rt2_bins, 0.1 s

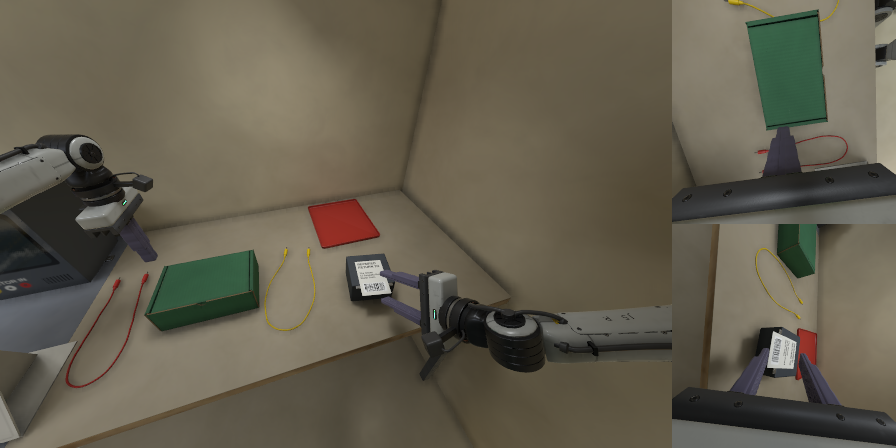R 452 -197 119, 78 33 -53, 57 -4 82, 56. L 616 368 168, 0 0 -100, -100 -9 0, 0. Base. Camera 154 -16 574, 77 -14 -62, -18 -98 0

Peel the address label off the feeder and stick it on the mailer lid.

0 126 128 125 128 125 128 144 128 128 128 128 128 128 255 128 128 128
